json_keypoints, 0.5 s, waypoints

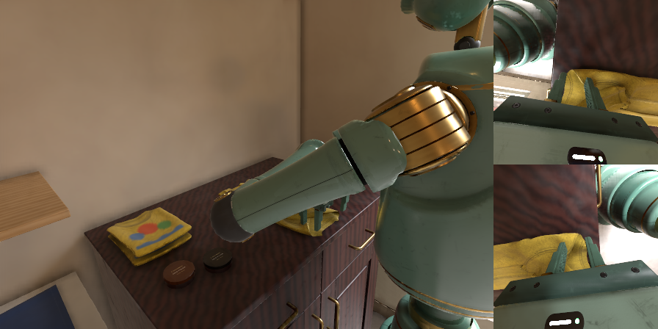R 317 -74 44, 5 9 -99, -100 1 -5, 36. L 319 66 43, 5 -9 -99, 100 0 5, 35. Base. Camera -67 662 487, 68 -64 -35, -70 -71 -6
{"right": {"points": [310.7, -84.5, 163.6, 344.6, -74.1, 45.6, 289.1, -73.6, 42.8]}, "left": {"points": [313.5, 77.1, 162.9, 346.7, 66.5, 44.8, 291.7, 66.4, 42.1]}, "base": [0.0, 0.0, 0.000]}

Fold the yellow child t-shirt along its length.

{"right": {"points": [305.6, -85.1, 138.4, 339.5, -74.6, 20.5, 284.0, -74.1, 17.7]}, "left": {"points": [308.1, 79.1, 138.0, 341.6, 68.5, 20.0, 286.6, 68.5, 17.3]}}
